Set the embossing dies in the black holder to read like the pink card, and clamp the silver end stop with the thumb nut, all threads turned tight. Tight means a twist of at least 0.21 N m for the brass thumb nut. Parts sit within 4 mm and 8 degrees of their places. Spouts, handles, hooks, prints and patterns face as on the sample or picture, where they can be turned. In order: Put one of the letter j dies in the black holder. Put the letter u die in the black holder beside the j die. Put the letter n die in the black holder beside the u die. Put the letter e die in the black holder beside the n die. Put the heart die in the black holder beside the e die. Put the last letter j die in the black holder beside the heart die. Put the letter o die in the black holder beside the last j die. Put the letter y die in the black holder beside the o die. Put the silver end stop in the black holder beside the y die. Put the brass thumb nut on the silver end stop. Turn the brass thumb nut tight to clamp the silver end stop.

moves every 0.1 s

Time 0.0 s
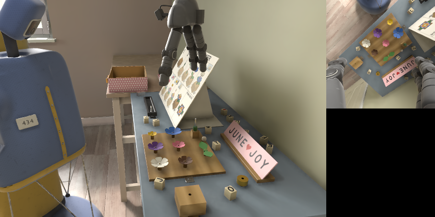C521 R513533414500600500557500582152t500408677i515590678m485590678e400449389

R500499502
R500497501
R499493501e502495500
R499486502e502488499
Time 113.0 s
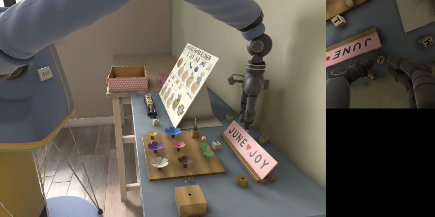C521 R575587451497600498527503596028t500474677i515525678m485524678e494471387

R499507500
R499510500
R498513500
R498513501
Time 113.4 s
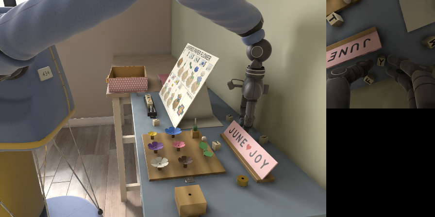C521 R575592451497600498527503596028t500474677i515525678m485524678e495474386

R499511501
R499508501
R498504500
R498501501
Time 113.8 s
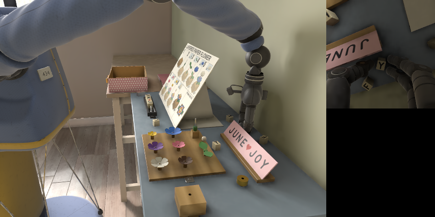C521 R575597451497600498527503596028t500474677i515525678m485524678e496477386

R499499501
hold
hold
Rt500505500i500496500m500496500
Rt500506500i500495500m500495500
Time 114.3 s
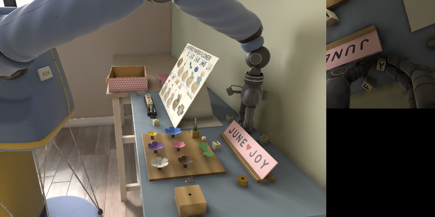C521 R575597451497600498527503596028t500474677i515525678m485524678e496477386

Rt500506500i500495500m500495500
Rt500506500i500495500m500495500
Rt500506500i500495500m500495500
Rt500501500i500499500m500499500
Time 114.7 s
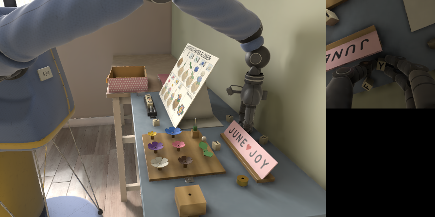C521 R575597451497600498527503596015t500481678i515519679m485518679e496477386

Rt500504498i500498499m500498499
Rt500506497i500496498m500496498
hold
Rt500506498i500495498m500495498
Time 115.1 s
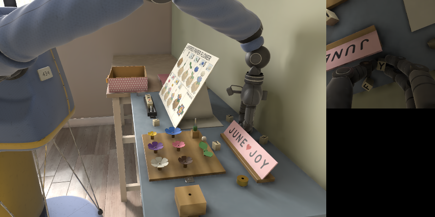C521 R575597451497600498527503596014t500482677i515519678m485518678e496477386

hold
hold
R499497501i500495499
R499494501
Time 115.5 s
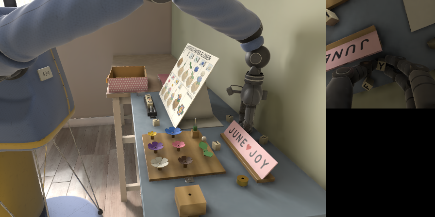C521 R575596451497600498527503596014t500482677i515519678m485518678e496477386

R499487501
R499479501e497489505
R498468501
R495459501
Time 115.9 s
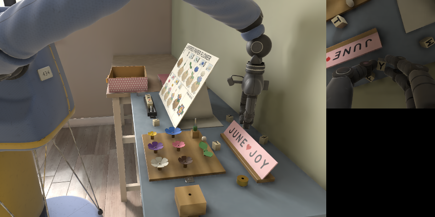C521 R575585451498600498527503596014t500482677i515519678m485518678e494471386

R489456499500499500500
R481457496500495501500
R469465494500485501500e481474486
R458476493500473501500e477474479
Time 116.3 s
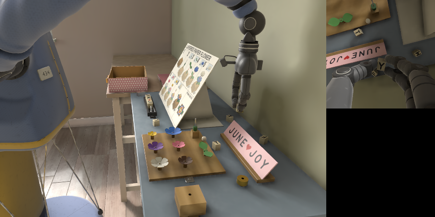C521 R564569449498600498510503599014t500482677i515519678m485518678e486459381

R453485494501462501500e476478476
R451492496502455501500e476480477
R450496499501452502500
R450498504501450502500
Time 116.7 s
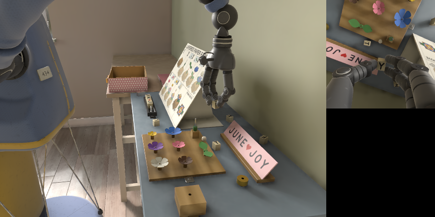C521 R542566447499600498444501583014t500482677i515519678m485518678e474449371

R450501509501450502500e483486488
R451504513501450501500e485486493
R453506518501450501500e490489498
R455508522501451502500e494492503
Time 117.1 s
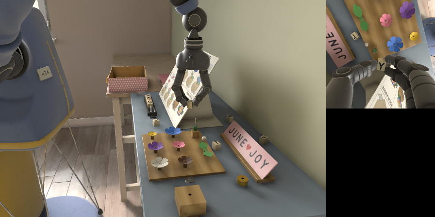C521 R521569453500600498402500520014t500482677i515519678m485518678e467442367

R458510526501451502500e497492509
R460511529502451501500e500493513
R460511530502451501500e502493515
R461511530501451501500e505495518
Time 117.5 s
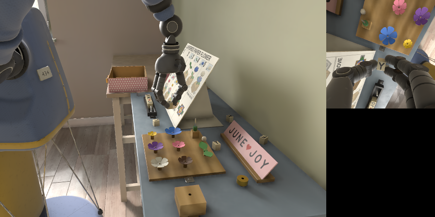C521 R505574463499600499410499456014t500482677i515519678m485518678e466437374

R462513531501451500500e507496522
R463516531501451500500e508497524
R465519530501452501500e511500527
R467522529501456501500e514504528
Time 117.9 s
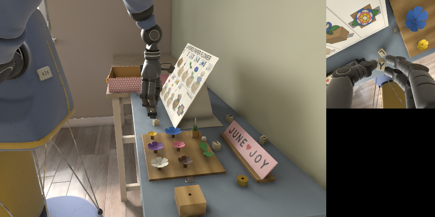C521 R489581477500600499466499406014t500482677i515519678m485518678e469435387

R472526525501467500500e517510526
R478529519501479500500e520515523
R487526511501490500500e518516516
R493521506501497500500e514515508
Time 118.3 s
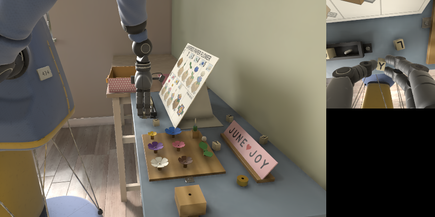C521 R480594485500600499501499400014t500482677i515519678m485518678e477440399

R497512502e509511502
R499505501
hold
hold
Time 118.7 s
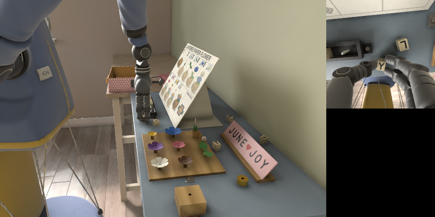C521 R479597485500600500502500400014t500482677i515519678m485518678e479442400

hold
hold
Rt500503499i500497499m500498499
Rt500499500i500499500m500499500
Rt500498500i500502500m500501500
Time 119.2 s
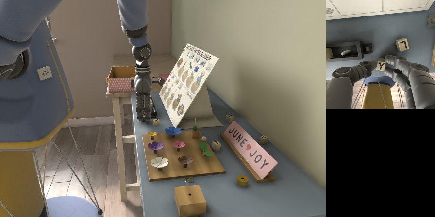C521 R479597485500600500502500400015t500482677i515519678m485519678e479442400

Rt500497500i500503500m500503500
Rt500497500i500504500m500504500
Rt500492500i500507500m500507500
Ri500505500m500505500
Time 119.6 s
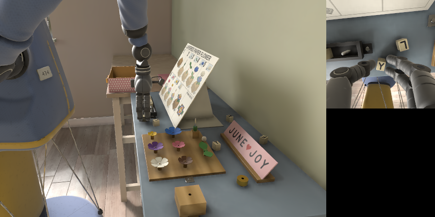C521 R480597485500600500502500400022t500478677i515523678m485522678e479442400

Rt500496500
hold
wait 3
R499497500
R499495500
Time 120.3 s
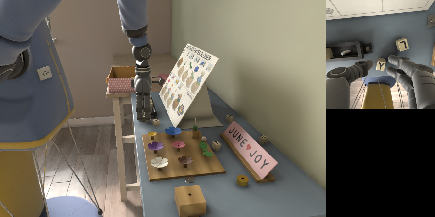C521 R480597485500600500502500400031t500472677i515527678m485526678e479442400

R498491501
R498487501
R498484501
R498484501500502500500
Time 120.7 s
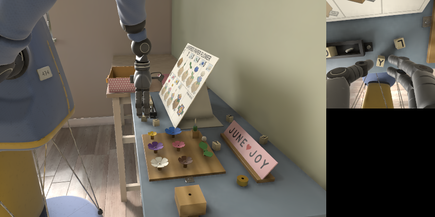C521 R479592485500600500501500400031t500472677i515527678m485526678e476439398

R499486501500507500500e493493495
R499490500500515501500e495496496
R499494501500524501500
R499497501500532500500
